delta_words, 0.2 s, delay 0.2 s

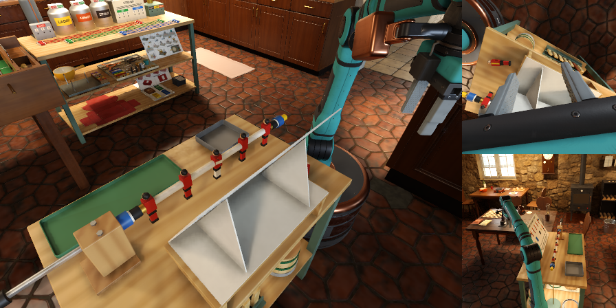R 346 263 398, 0 100 0, -8 0 -100, 62. Base. Camera 672, 0 66 75, 100 0 0

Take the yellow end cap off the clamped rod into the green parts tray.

R right 0 B489425547
